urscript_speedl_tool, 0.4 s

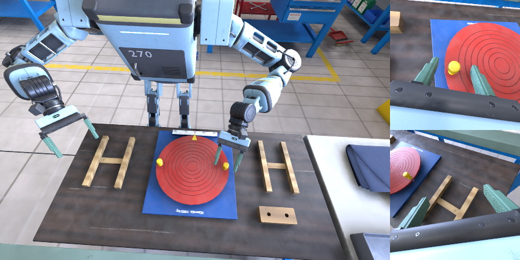R -389 517 299, 47 64 -60, -79 0 -62, 110. L 126 613 270, -27 64 -72, -93 0 36, 65. Base. Camera 670, 1 82 57, 100 -2 0

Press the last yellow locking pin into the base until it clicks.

speedl(in_tool([0.000, 0.000, 0.000, 0.00, 0.00, 0.00]), a=5) # right
rq_move(0) # right
speedl(in_tool([0.034, -0.001, -0.048, 0.00, 0.00, 0.00]), a=5) # left
rq_move(105) # left
set_base([0.000, 0.000, 0.000])
